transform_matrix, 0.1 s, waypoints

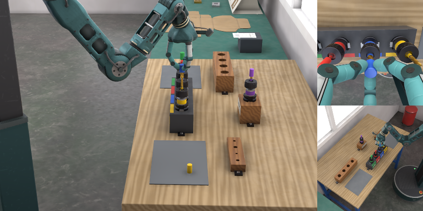R 529 -41 199, 0 -1 -100, -93 -36 0, 11, tips 0 -13 151, 13 7 151, -12 7 151. Base. Camera -518 -1400 849, 52 74 -42, 82 -57 -1
matrix: 0.363 -0.932 -0.003 0.529 -0.932 -0.363 -0.006 -0.041 0.004 0.005 -1.000 0.199; gripper: 0.011; thumb: 0.000 -0.013 0.151; index: 0.013 0.007 0.151; middle: -0.012 0.007 0.151
base: 0.000 0.000 0.000

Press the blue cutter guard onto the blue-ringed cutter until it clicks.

matrix: 0.373 -0.928 -0.004 0.529 -0.928 -0.373 -0.006 -0.041 0.004 0.005 -1.000 0.191; gripper: 0.033; thumb: 0.000 0.018 0.129; index: -0.025 -0.014 0.116; middle: 0.025 -0.014 0.117
